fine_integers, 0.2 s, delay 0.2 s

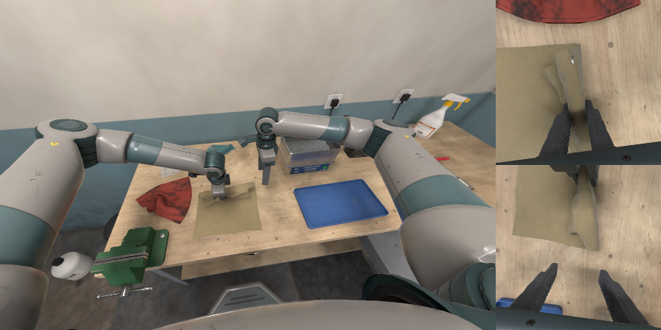R 563 -138 1021, -5 0 -100, 100 0 -5, 74. L 548 48 928, 18 0 -98, 98 1 18, 24. Base. Head -8 48. Camera 134 -12 1579, 66 -9 -75, -14 -99 0
56269,-13827,102057,-21986,-22009,559,7376,54838,4800,92799,21226,21352,1913,2434,0,0,0,-1401,8391

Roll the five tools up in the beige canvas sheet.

58052,-12916,102077,-20470,-20528,3283,7376,54107,4900,92702,19913,20029,4245,1898,-7,0,0,-1399,8391
